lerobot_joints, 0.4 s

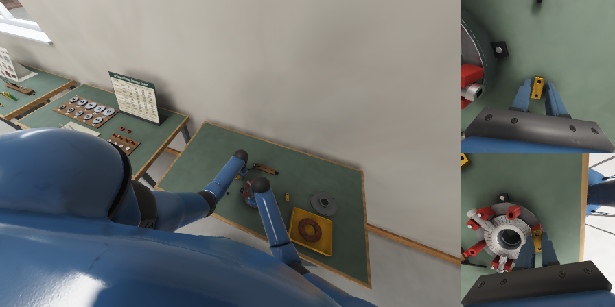R joints -38 4 96 0 -100 -52, 382 18 943, 0 0 -100, -100 -1 0, 17. L joints -7 17 67 0 -84 -11, 526 158 875, 0 0 -100, 31 95 0, 32. Torso joints 844. Base. Camera 96 29 1759, 53 23 -82, 40 -92 0
{"right_j1.pos": -37.8, "right_j2.pos": 4.1, "right_j3.pos": 95.5, "right_j4.pos": -0.1, "right_j5.pos": -99.8, "right_j6.pos": -52.5, "right_grip.pos": 18, "left_j1.pos": -7.4, "left_j2.pos": 16.5, "left_j3.pos": 67.0, "left_j4.pos": -0.1, "left_j5.pos": -83.7, "left_j6.pos": -10.5, "left_grip.pos": 34, "t1.pos": 844.0, "forward.pos": 0.0, "left.pos": 0.0, "turn_left.pos": 0.0}

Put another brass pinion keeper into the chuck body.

{"right_j1.pos": -37.9, "right_j2.pos": 4.0, "right_j3.pos": 95.5, "right_j4.pos": -0.1, "right_j5.pos": -99.7, "right_j6.pos": -52.5, "right_grip.pos": 34, "left_j1.pos": -7.4, "left_j2.pos": 16.5, "left_j3.pos": 67.1, "left_j4.pos": -0.1, "left_j5.pos": -83.7, "left_j6.pos": -10.5, "left_grip.pos": 0, "t1.pos": 843.9, "forward.pos": 0.1, "left.pos": -0.2, "turn_left.pos": 0.0}
